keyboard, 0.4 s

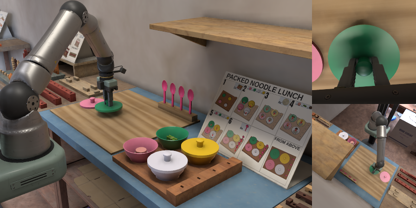R -235 588 1553, 0 100 0, 62 0 -78, 27. Base. Camera 650, -1 36 93, 100 2 0

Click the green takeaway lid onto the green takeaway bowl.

> d56 r31 s66 x27
